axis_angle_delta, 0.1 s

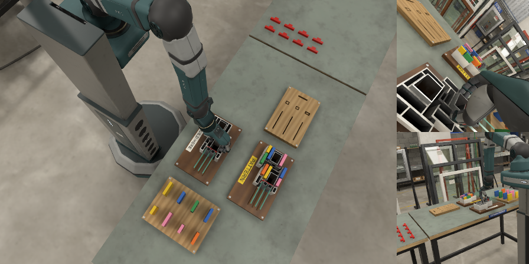R -20 -499 928, -11 4 -99, -2 -100 -4, 41, tips 15 18 124, 21 75 126, 4 74 125. Base. Camera -338 -586 1960, 29 16 -94, 53 -85 2

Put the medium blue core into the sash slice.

position: 0.0 -0.1 0.2; rotation: -0.31 -0.79 0.52 0.1; gripper: 4.1; thumb: 0.0 0.1 0.0; index: 0.0 0.1 0.0; middle: 0.0 0.1 0.0
base: 0.0 0.0 0.0
